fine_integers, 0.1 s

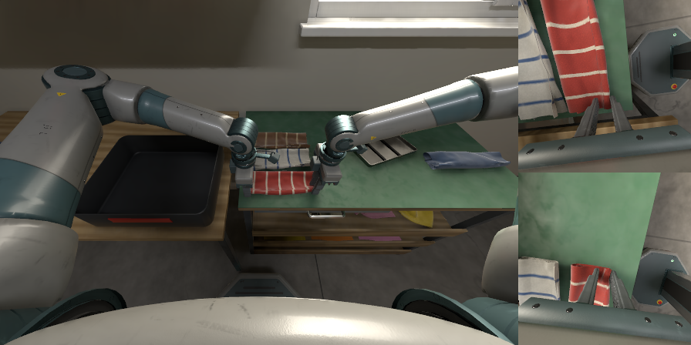R 478 -204 15, 4 0 -100, -100 0 -4, 27. L 468 42 15, 4 0 -100, -100 0 -4, 28. Base. Head 0 52. Camera 130 -1 553, 61 0 -79, 0 -100 0
47792,-20445,1489,-22009,22023,-397,2707,46809,4175,1503,-21995,22054,-370,2760,0,0,0,9,9079

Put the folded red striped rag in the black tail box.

48182,-20495,1300,-22028,22044,-343,2311,47193,4130,1328,-22009,22053,-388,2264,-5,1,3,38,9071
